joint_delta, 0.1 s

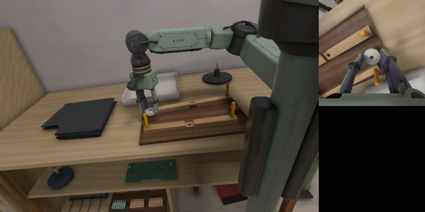R joints -8 102 -80 104 -76 97 -48, 459 423 75, 0 0 -100, 33 95 0, 43. Torso joints 550. Base. Camera -95 243 417, 84 21 -51, 16 -98 -15

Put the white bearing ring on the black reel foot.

R529535541472541537501491 B500500500
